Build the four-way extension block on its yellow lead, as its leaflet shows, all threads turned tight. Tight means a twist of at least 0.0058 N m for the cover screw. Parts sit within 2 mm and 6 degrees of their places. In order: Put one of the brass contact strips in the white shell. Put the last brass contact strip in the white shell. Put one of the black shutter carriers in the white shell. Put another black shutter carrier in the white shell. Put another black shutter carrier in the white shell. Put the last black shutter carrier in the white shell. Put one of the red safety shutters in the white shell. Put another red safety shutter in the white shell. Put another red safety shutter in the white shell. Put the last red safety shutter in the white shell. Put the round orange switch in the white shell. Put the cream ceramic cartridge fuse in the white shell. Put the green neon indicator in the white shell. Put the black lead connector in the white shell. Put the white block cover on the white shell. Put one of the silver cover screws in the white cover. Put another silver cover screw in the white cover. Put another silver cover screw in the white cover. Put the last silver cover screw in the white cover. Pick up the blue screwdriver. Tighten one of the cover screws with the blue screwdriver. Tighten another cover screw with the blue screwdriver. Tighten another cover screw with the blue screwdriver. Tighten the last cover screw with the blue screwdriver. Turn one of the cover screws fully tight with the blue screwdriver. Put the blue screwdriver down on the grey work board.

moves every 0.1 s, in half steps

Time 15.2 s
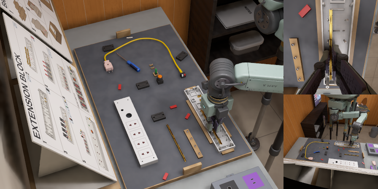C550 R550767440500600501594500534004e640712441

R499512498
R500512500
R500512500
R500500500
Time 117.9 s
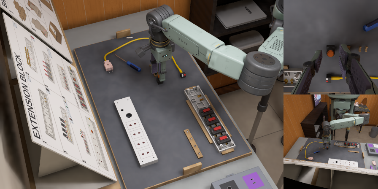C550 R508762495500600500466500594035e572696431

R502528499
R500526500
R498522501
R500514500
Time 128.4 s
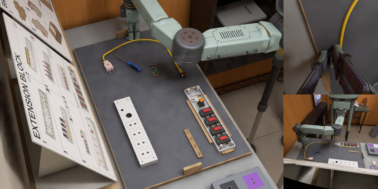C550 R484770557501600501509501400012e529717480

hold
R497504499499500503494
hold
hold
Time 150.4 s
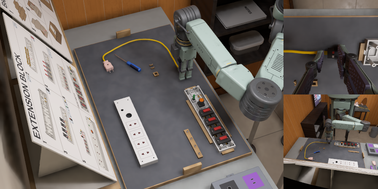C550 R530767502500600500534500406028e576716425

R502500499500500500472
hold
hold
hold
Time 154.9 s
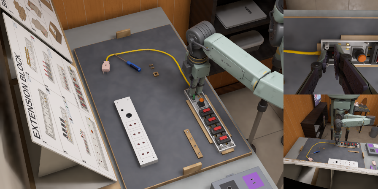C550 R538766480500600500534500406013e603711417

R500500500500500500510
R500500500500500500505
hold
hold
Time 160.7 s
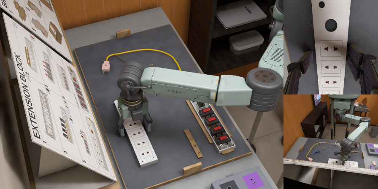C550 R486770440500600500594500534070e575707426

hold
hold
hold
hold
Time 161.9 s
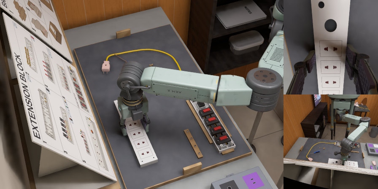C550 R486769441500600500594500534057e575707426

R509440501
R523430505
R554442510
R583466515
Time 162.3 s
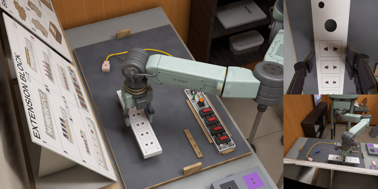C550 R491756442500600500594501534057e581700425

R600484515
R603488519
R603492519
R603492519
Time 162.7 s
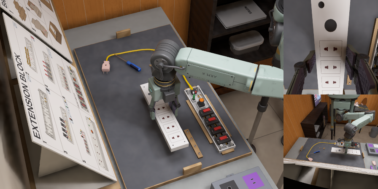C550 R512753445499600499594501534057e600697421

R605492518
R605492518
R595498519
R583508517
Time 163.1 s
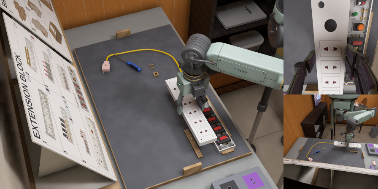C550 R533752449499600499594501534057e619695419

R551522508
R520532504
R503524503
R500510500
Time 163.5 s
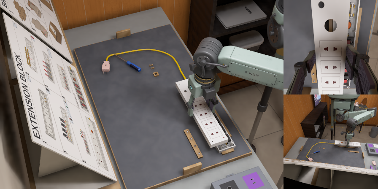C550 R540757450500600500594500534057e625698419

R500500500
hold
R501500502
R509500503
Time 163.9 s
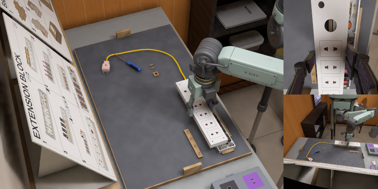C550 R540757450500600500594500534057e625698419

R519502506
R531504511
R539506515
R532508513
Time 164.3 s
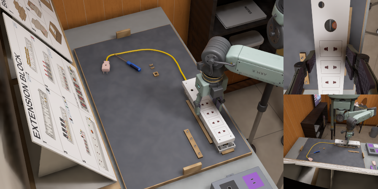C550 R547758452500600500594500534057e631698420

R517512507
R507510502
hold
hold
hold
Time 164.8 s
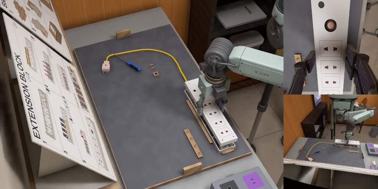C550 R548760453500600500594500534057e633699420

R498502501
R500506500
R500510500
R500510500
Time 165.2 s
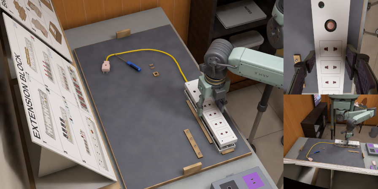C550 R548761453500600500594500534057e633699420

R500510500
R500510500
R500510500
R500510500
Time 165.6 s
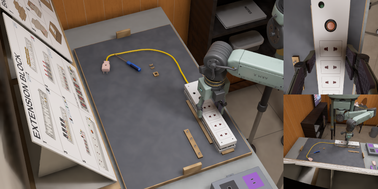C550 R548763453500600500594500534057e632700419

R500510500
R500510500
R500510500
R500510500
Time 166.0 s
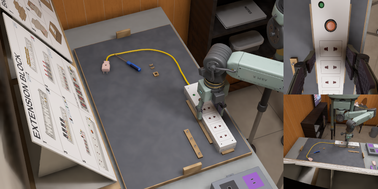C550 R548766453500600500594500534057e632701419

R500508500
R500504500
R500500500
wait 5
R500500500500500500511
hold
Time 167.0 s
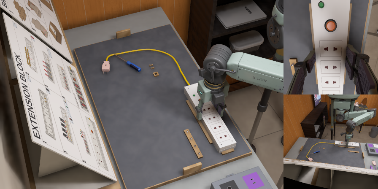C550 R548766453500600500594500534058e632702419

hold
hold
hold
hold
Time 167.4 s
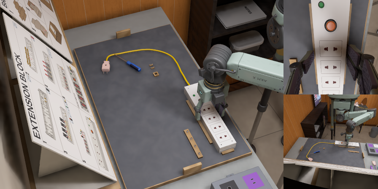C550 R548766453500600500594500534068e632702419

R500484500
R497468499500494500492
R489460491500470500500
R479460482500442500482
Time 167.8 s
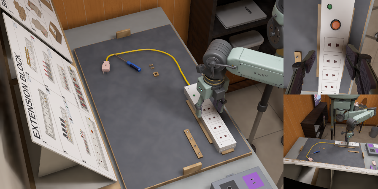C550 R547760452500600500588500547058e632699420

R470476474500422500500
R465490470500410500484e476478504
R463500470500404500500e473486501
R465500470500406500481e472512492
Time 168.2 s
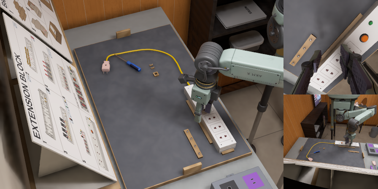C550 R540758446500600500542500591035e627693421

R465500470498406501500e472510492
R465504471498408501488
R468514473498414501500
R472524478500424500500e480506496
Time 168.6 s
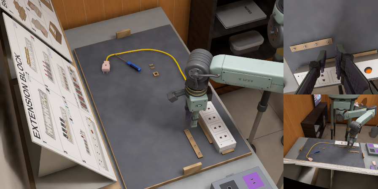C550 R533759440500600500480500598019e621693420

R482534485500452500500e485538486
R492536494e493544485
R500522500e500520494
R503508501498500501500
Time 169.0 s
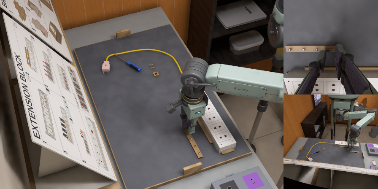C550 R531765439501600500466500594019e619699418

hold
R500500500
hold
R500506500
R499512498500500500495
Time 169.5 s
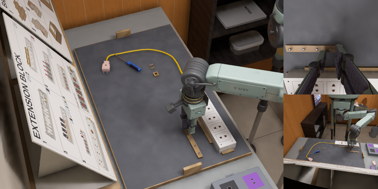C550 R531766439500600500466500594019e619699418

R499516498
R500514500
hold
R500504500
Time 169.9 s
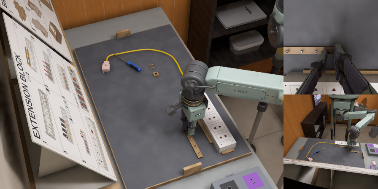C550 R531768439500600500466500594014e619700418

hold
R500502500500500500486
hold
hold
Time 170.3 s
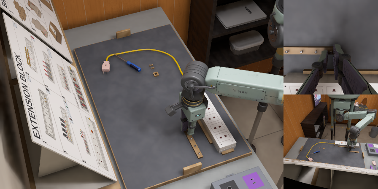C550 R531768439500600500466500594007e619700418

hold
hold
hold
hold
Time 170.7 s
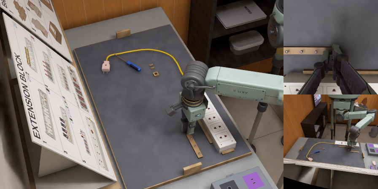C550 R531768439500600500466500594005e619700418

hold
hold
hold
R500490500
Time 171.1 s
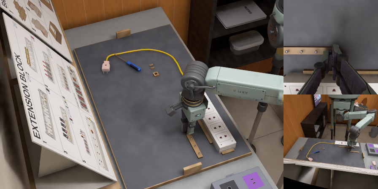C550 R531768439500600500466500594004e619700418

R500478500
R500462500
R501450504
R504446532
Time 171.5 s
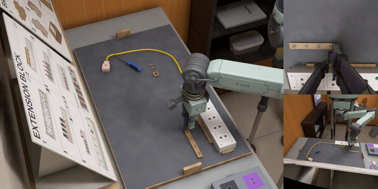C550 R531760439500600500465500594004e619697419

R506448563
R507464592e481480506
R510484606e469510495
R510496614e458514495
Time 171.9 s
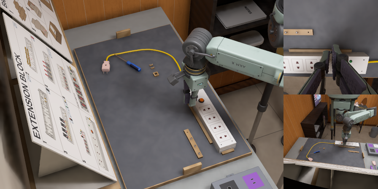C550 R533754459500600499466501594004e616694420

R509498611
R511502608
R509508598e446502503
R506522563e456532494
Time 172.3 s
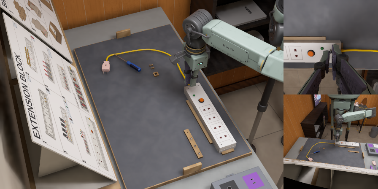C550 R536754480500600499466501594004e605692421

R503534528e473542490
R500526506
hold
hold
R500500500
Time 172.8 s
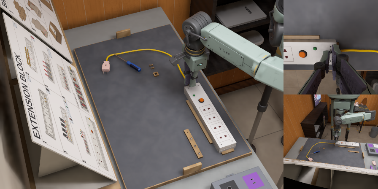C550 R536759481500600500466500594004e602698420

hold
R497502497501500502500
R492506496
R492508496
R497506499500506500500
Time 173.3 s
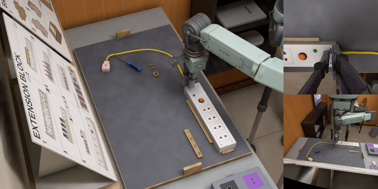C550 R535760481500600500466500594004e602698420

R501506497500542500500
R501506496500582500500
R500506494500602500500
R498504494500592500500
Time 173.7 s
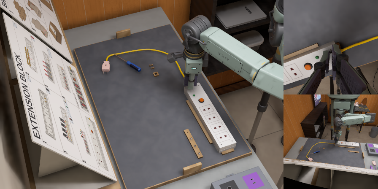C550 R535761480500600500513500599004e601704418

R500500500500522500500
R501500504500444500500
R502502506500402500500
R500506506500408500500
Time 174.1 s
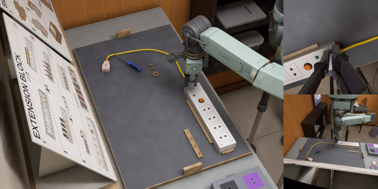C550 R535761480499600500493500600004e601702419

R501504502500478500500e498498501
R501502497500542500500
R499502498500512500500
R499502503500450500500
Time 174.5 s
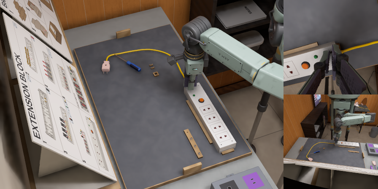C550 R535762480500600500489500599004e601702419

R499500504500446500500
R501498502500476500500
hold
hold
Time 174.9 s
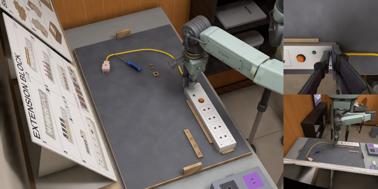C550 R535762481500600500466500594004e601699419

R500506500
R500510500500504500500
R499508498500526500500
R501504497500554500500
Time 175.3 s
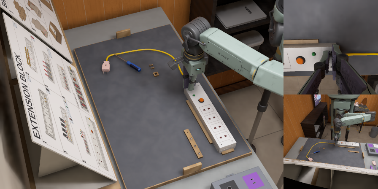C550 R535763481500600500472500596004e601700419

R501502496500584500500
R500502494500606500500
R498502494500616500500
R496502495500618500500e491548492
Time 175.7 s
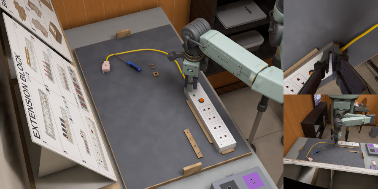C550 R535763480500600500539500592004e601707418

R494502496500620500500
R494502496500618500500
R493502498500618500500
R494502500500620500500e494508500
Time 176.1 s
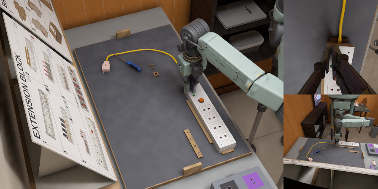C550 R534763479500600500595500530004e598715417

R494502500500618500500e498492501
R494502502500620500500
R494502502500618500500e488516502
R495502504500620500500e494494502
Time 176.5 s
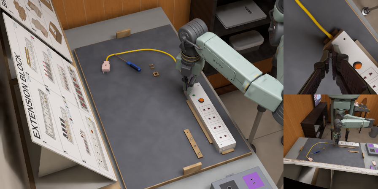C550 R532763479500600500586500449004e597715417

R496502506500620500500
R497502505500610500500
R499502504502570499500
hold
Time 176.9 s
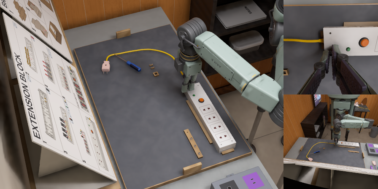C550 R532763480500600500530500404004e595716418

hold
R500502500500500500500
hold
hold
R500502500500498500510
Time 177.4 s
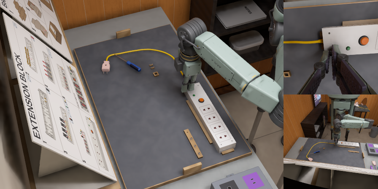C550 R532763480500600500527500404004e595717417

R500500500500498500506
hold
hold
hold
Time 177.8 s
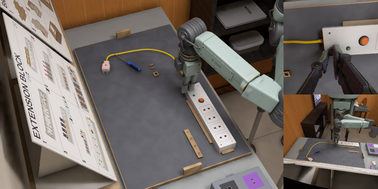C550 R532763480500600500528500404011e595717418

hold
hold
hold
R499484498500496500500e503482501
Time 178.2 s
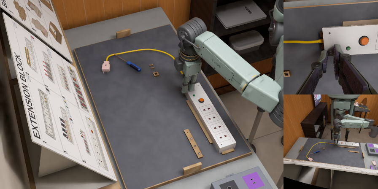C550 R532763480500600500528500404012e595717417

R500468494500488500500e512446504
R501466478500458500500e532434502
R502476461500428500500e542446501
R503488451500408500500e546464499
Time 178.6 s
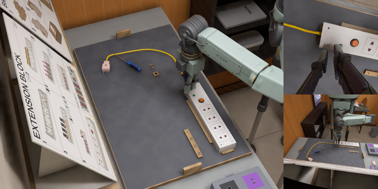C550 R532757475500600500560500420012e601706418

R502496449500402500500e544472500
R503500446500398500500
R503502446500402500500
R501502447500398500500e536488501
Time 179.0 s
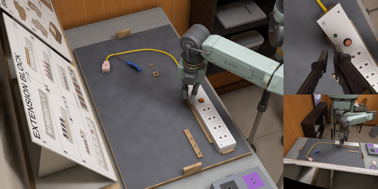C550 R533757463500600501598500481012e610700418

R502500449500400500507e532494500
R502500449498400501500
R504500448498400501500
R502500449500402500500
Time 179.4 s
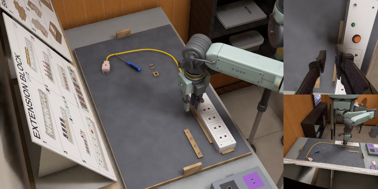C550 R533757453500600500586500551019e616697419

R503500446500400500500
R501500447500400500500
R503500446498398501500e517502501
R501500447498398501500e514510498
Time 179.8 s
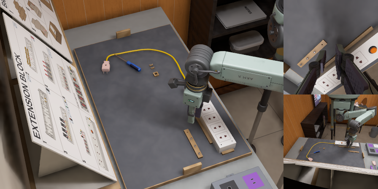C550 R533757442500600500531500595019e621694420

R502504449500400500500
R503516453500406500500
R503528459500422500500
R501538472499450498500
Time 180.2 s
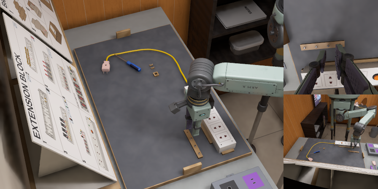C550 R534761432500600501470499595019e623694420

R501538489500480500500
R500526500498496501500
hold
hold
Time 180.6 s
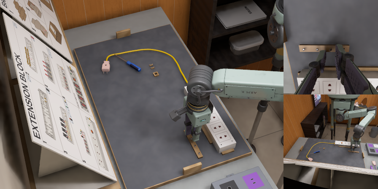C550 R534765431500600500466500594019e623695420

hold
R500506500
R500512500500500500495
R500516500
R500514500
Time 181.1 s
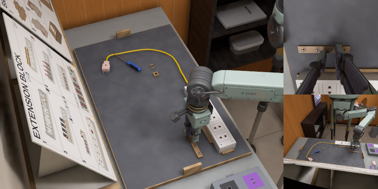C550 R534767431500600500466500594015e623696419

hold
R500504500
R500502500500500500486
hold
